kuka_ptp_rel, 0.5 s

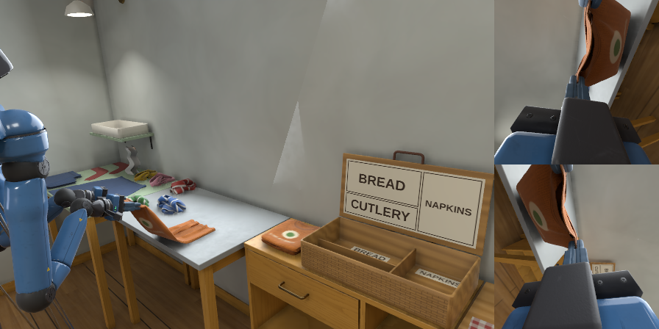R joints -39 -19 142 -36 -60 -59, 450 -63 1037, 95 11 -30, 30 4 95, 4. L joints -38 -19 142 -34 -59 -61, 452 64 1036, 94 -12 -31, -31 4 -95, 3. Torso joints 654. Base. Camera -140 -1339 1547, 67 70 -27, 71 -70 -7

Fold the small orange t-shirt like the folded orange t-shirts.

R: PTP_REL {A1 -0.18, A2 -0.49, A3 0.61, A4 -2.61, A5 3.18, A6 1.58}
R: GRIP(5.4)
L: PTP_REL {A1 -0.48, A2 -0.48, A3 0.51, A4 -2.76, A5 3.39, A6 1.74}
L: GRIP(5.0)
